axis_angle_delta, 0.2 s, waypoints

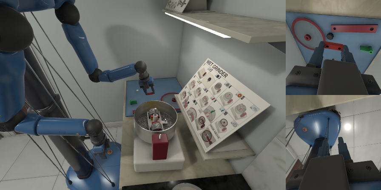R 204 -216 74, -1 0 -100, 0 -100 0, 26. L 504 150 208, 27 14 -95, -95 18 -24, 45. Base. Camera 409 -620 758, 4 80 -59, 100 -8 -4

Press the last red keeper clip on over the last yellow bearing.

right position: 0.0 0.0 0.0
left position: -0.3 -4.7 3.9; rotation: -0.64 0.11 0.76 3.9; gripper: 3.6
base: 0.0 0.0 0.0
